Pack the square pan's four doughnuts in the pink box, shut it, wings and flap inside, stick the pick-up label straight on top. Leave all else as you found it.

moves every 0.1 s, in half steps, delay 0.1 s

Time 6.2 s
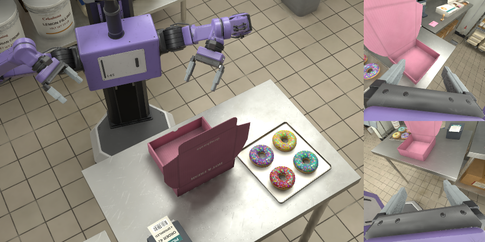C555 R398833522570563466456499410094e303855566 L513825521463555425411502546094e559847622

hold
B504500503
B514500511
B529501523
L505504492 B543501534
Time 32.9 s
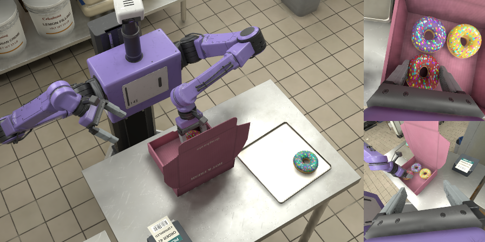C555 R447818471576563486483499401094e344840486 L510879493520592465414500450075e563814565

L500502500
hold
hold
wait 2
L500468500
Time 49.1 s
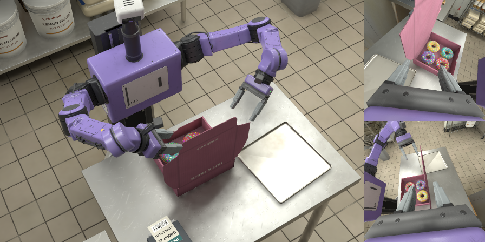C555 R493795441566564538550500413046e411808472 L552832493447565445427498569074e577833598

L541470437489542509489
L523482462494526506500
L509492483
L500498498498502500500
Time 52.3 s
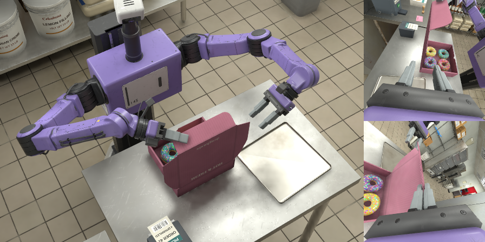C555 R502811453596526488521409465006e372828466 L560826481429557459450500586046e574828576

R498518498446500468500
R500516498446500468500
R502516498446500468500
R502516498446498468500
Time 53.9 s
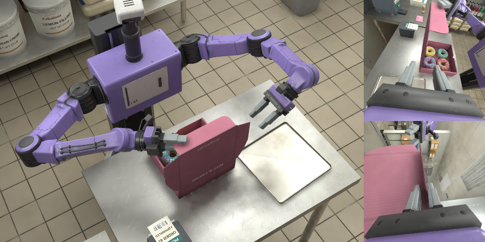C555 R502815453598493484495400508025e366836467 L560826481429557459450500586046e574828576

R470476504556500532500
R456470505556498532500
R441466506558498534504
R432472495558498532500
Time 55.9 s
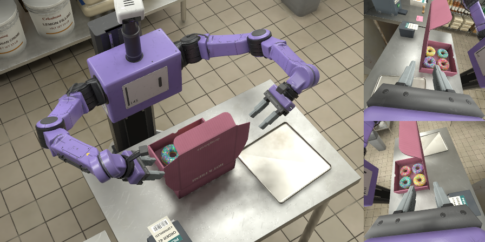C555 R479819433561571536551500414046e391816466 L560826481429557459450500586046e574828576

R514514507 L487512491
R527530514498500498495 L469526482498498498496
R543548521 L452540470
R550556524496498498493 L444546466496498498492
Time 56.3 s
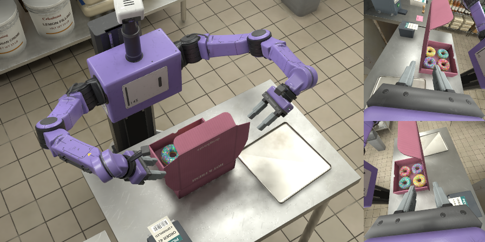C555 R481822434561571536551499414041e391817466 L558827479430557458449501586042e574828576

R549552522 L448544468
R541542519498498498496 L458536475496498500496
R523524512 L475520486
R510510507500502498477 L488508495498496500477
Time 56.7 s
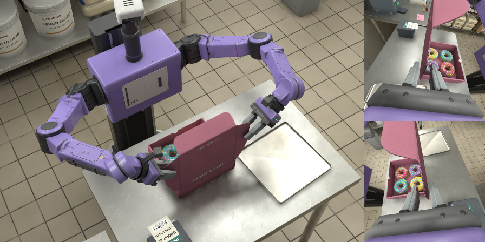C555 R489831437561571535552498415030e391821464 L549835474431558457449503586030e575832576

R500502504500516500500 L496500502500482500500
R498500506500532500500 L496498504500466500500
R497500510500548500500 L493500508500452500500
R497500512500556498500 L491500509500444502500
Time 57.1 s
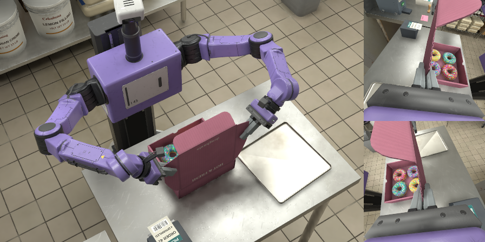C555 R490832438565570530545497411006e388822464 L547836473435557450440503580006e576833580

R497500514502560498500 L489500507500440502500
R499500514502560498500 L490500505500440502500
R501500512502562498500 L488500503500440502500
R503500512502562498500 L488500503500440502500
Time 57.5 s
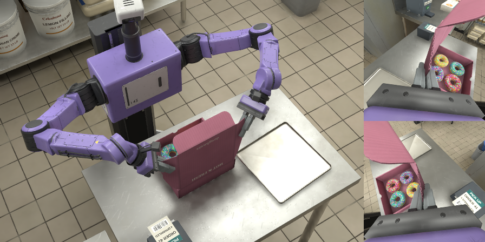C555 R490832440572569506510497401006e377822467 L546836474456556430416503554006e577833592

R505500512502560500500 L486500501500440502500
R505500512500560500500 L486500501500440500500
R507500511500560500500 L488500499500440500500
R507500511500560498500 L488500497500440500500e488462477
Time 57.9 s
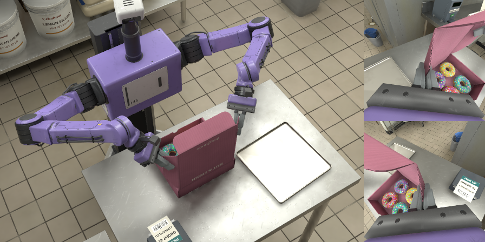C555 R490832442569569479473498404006e373817471 L544836475485556418402502520006e576830597

R509500509502560498500 L488500495500438502500
R509500509502560500500 L488500495500438502500
R511500509502560500500 L488500493498438500500
R511502509500562500500 L490500493498438500500
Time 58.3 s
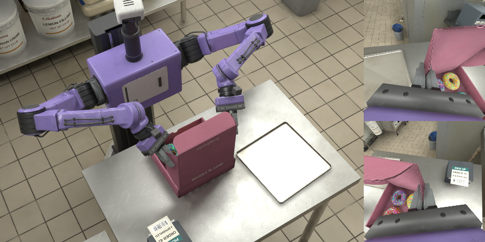C555 R491832444558568455439500421006e377809475 L542836475515555418402500482006e573822592

R512502507500562500500 L490500493498438500500
R512502505500560500500 L493500491500440500500
R512500503502554500500 L493500491500446500500
R510500503502546500500e566462535 L495500492500454500500
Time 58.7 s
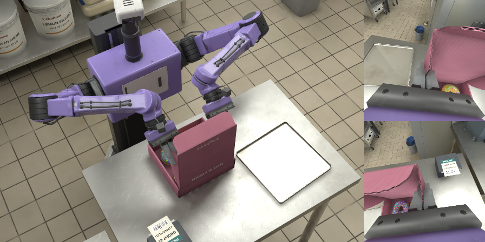C555 R493832445538568437414501449007e388799480 L540836474544554429415499447006e565810581

R508500503500528500500 L496500496500470500500
R504500502500510500511 L498500498500488500511
R500500500500486502500 L502502500502514500500
R496500498500464502513 L506500502502534500513
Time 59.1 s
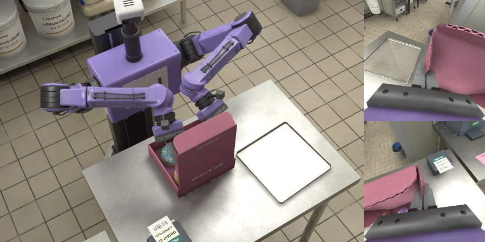C555 R494832446524568431405501468007e396794485 L539836473558554439428499430006e558803573

R492500495500446502500 L510502505502554498500
R488500493498436502503 L512500507502564498517
R484496495498432502500 L511496511502568498500
R478488498500430502504 L513490521502568498503
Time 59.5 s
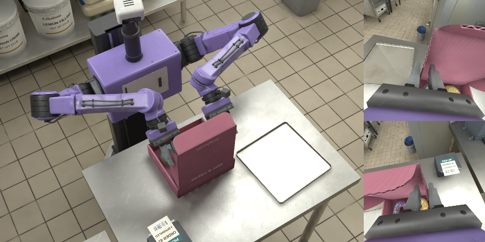C555 R493832445541569440418500443023e386800480 L540836474539555426412500453023e567812583

R464470503500430500500 L515476539500570498500
R447454506498432500500 L518464555500570500500
R439452506496432494500 L523458564498568500500
R440462502495434486509 L528460560494566502509
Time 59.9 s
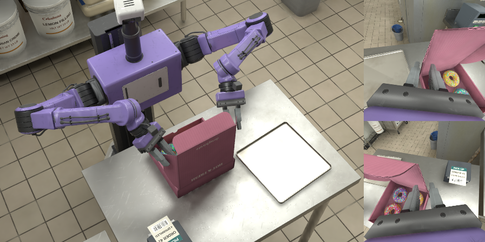C555 R487828445562569462449499414027e372812476 L543833480506555417400502494026e575826598

R452490493494438473500 L529472540488562503500
R467512484493442463514 L527486516486560505514
R487526481495444460500 L518500495481558507500
R503528482497444460515 L511506483479556511516
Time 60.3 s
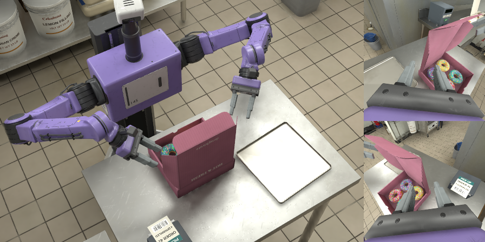C555 R478824445581557488486499401050e360826475 L547828488473550418405502533049e576835608

R525526488501442460500 L498510468475556514500
R543522493505442462518 L489514457475558518517
R551518494506448466500 L481516453477552518500
R546514495506458472511 L483514457479544516512
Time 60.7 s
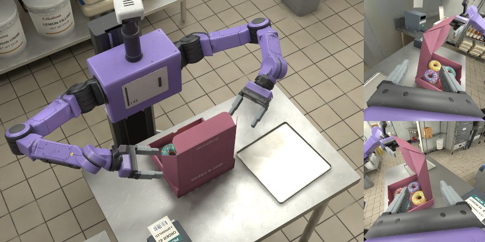C555 R481829443591536519521499402083e361835471 L548829484442536427422502563082e578838602

R528508498503474482500 L488508473485526511500
R512502503
L496498502
hold
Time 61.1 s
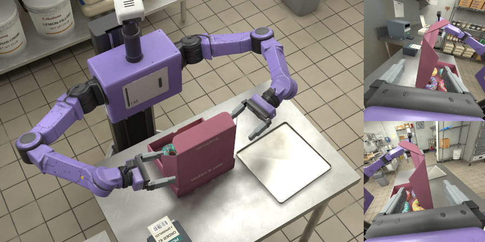C555 R487831441590524538539498408094e369838465 L546831477426524438436503577094e579840592

L500500500500500500500
hold
R500500500 L500500500
hold
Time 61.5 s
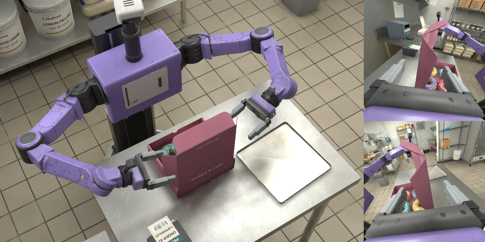C555 R487831442590524538539497408094e369838465 L546831478426524438436503577094e579840592

hold
R500498502
L498498502
hold
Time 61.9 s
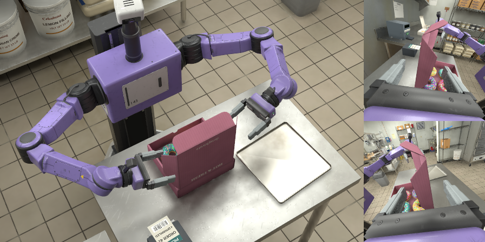C555 R487831442590524538539497408094e369838465 L546831478426524438436503577094e579840593

hold
L500500500
R498500500
hold
R513500509 L485500491
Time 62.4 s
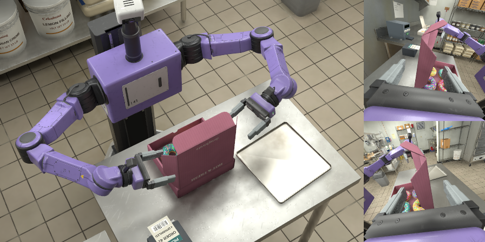C555 R487831442590524538539497408094e369838465 L545831478426524438436503577094e579840593

R538500525 L458500475
R565500543 L431500457500502500500
R582500552 L414502446
R584502552 L412502443
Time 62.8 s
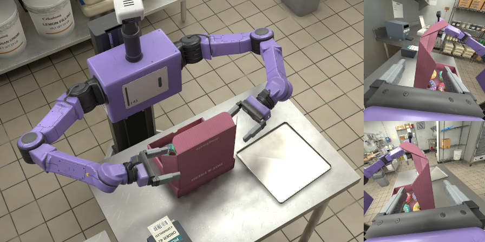C555 R492831446590524538539497408094e371837464 L539831474425524438437503577094e579840589

R577500544e547496483 L421500450
R551504544490500495500e525506490 L436504475492500495500
R514510551477502486500 L449510512479500488500
R482518559464502477485 L457518545463500479485
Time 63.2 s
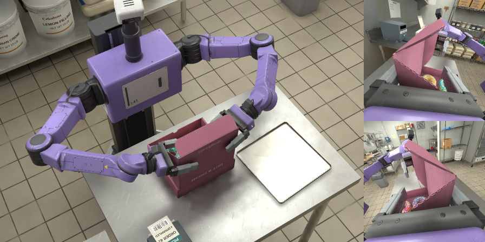C555 R506831454590524538540496408094e379836462 L525831465425524438437504578094e577837580

R463524563454500471500 L461522561452500472500
R461530563450500470477 L461530563448500470490
R466540558448500470500 L466540560448500470500
R468548554448498470500 L470548556450502468500
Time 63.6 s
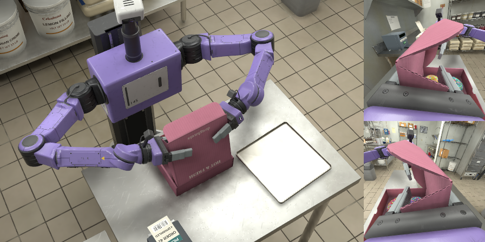C555 R501835465593518531536467413070e369841464 L518835474428518433440534573069e579842590

R466554550448496470500 L474554554450502468500
R455560539445490478500 L486560559455510463500
R436566525445480490500 L507566567465520455500
R427562509443470506503 L527562570478532448503
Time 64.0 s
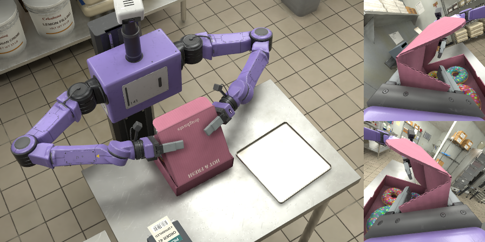C555 R493846475595511529528431433069e357851471 L513846486430511430455569557069e578851605

R428552495444462520500 L540552561490538443500
R439538485448460530500 L543538547500540440500
R451528482449462536500 L540528533509538438500
R465522483453466537496 L532520522510534441496
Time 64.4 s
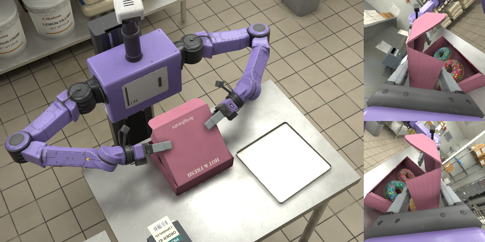C555 R482854475587529540545418464072e354850473 L518854496424529443489582557072e578851608

R475514486459472535500 L523514514510528447500
R485508489470480526495 L531504514509518463492
L549492520509508481500
R498502498494496506500 L565478521518490497500
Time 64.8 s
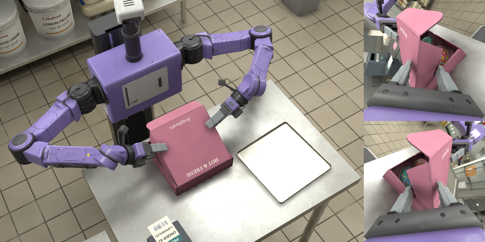C555 R477857472570556543565424495064e360846469 L523857499429557459526576560064e579847602

L565466511535472509500
R500500502 L558462496549456516507
L551462488557450518500
L540470479557448520513
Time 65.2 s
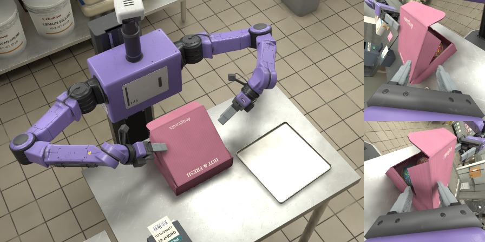C555 R477857472568559543566425498064e361845469 L535852502432562461515564575064e579845602

L528480468556448524500
L513494455554448526517
L504502444552446528500
L497508438550446528500
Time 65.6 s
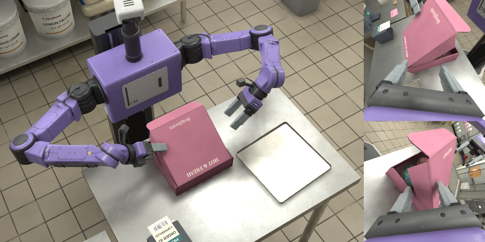C555 R477857472568559543567425498064e361845469 L541848497435567462480533592081e579841596

L493510437550446530500
L493512437550446530504
L492512439550446530500
L493512437550446530500
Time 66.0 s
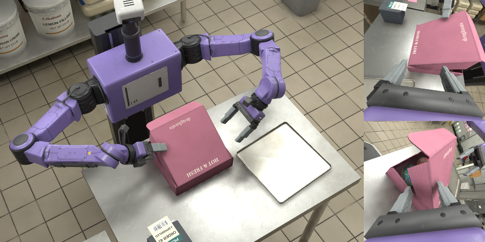C555 R477857472568559543566425498064e361845469 L540849485436567463447497585085e578838586

L493512437550446530500
L489516435550446530503
L483522433548448528500
L468536440538458523500
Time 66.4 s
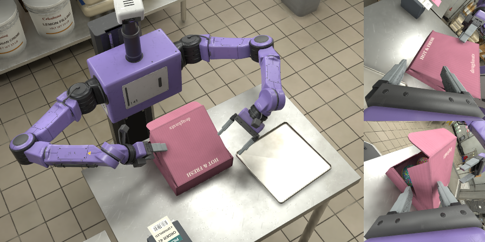C555 R477857472568559543567425498064e361845469 L539852474436567462427462557088e576836576

L451554454523474514500
L444564472510488507500
L451560488
L468544500500498500503
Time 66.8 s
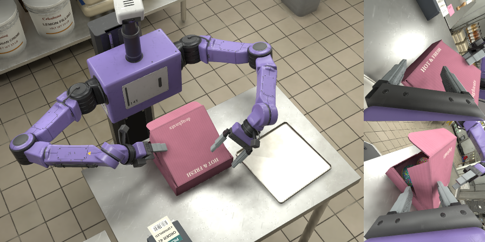C555 R477857472568559543566425498064e361845469 L531860465436567462423446534088e574838568

hold
hold
hold
L500500500
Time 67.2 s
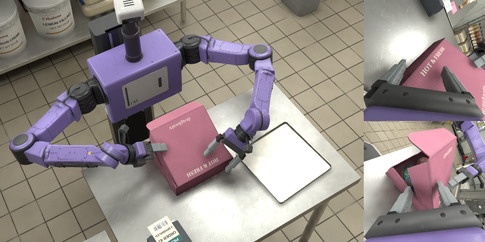C555 R477857472568559543566425498064e361845469 L527866465436567462423446533091e574840568

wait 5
R502502500 L502500498
hold
hold
L500502500
hold
hold
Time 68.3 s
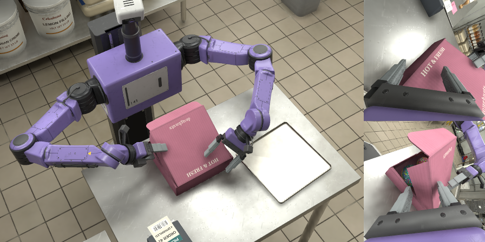C555 R477857472568559543566425498064e361846469 L527866464436567462423446533091e574840568

R473486486 L498498506
R450468476500502500495 L493498510
R437438489494506500500 L491498513
R445418518488508501480 L489498515e505508510
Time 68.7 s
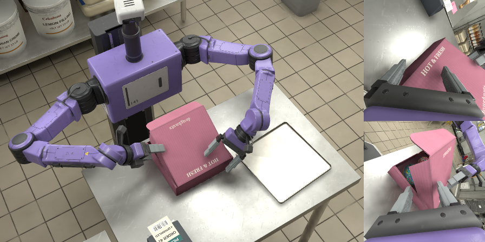C555 R473855470568559543567425498059e359845470 L527866465436567462423445533091e575840568

R466408552480512501500 L493498512
R491412574478516500480
R518430590478520498500
R539452597482524495491 L500504500500502500500
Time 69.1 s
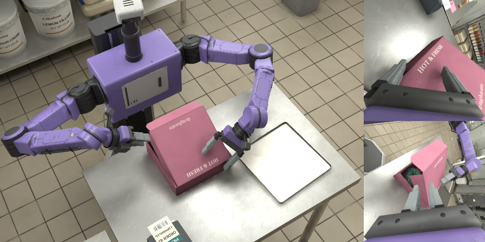C555 R466840476571563532566425500018e353842475 L526865467436567462423445533091e575841570

R561476601486526493500
R573494602488528493500
R581504600490530493500 L500502502500500500500
R581508598491530491500
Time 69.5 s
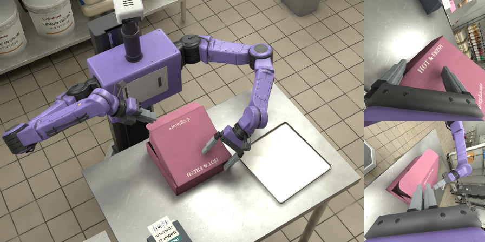C555 R475834494576564513564423498009e359835473 L526866467436567462423445533091e575841570

R583508596491530491500
R585512592491530491491e629394497 L500500500
R592522581492532493500
R599530565492534495500
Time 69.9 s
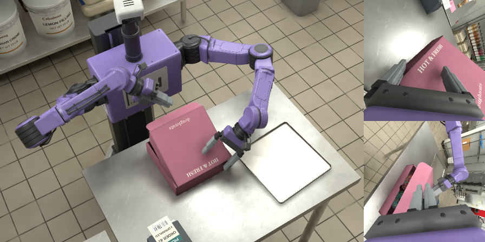C555 R490835511579561494560420491004e377818469 L526866467436567462423445533091e575841570

R595532547494534496500
R580530534494528496500
R549522518496518498500
hold
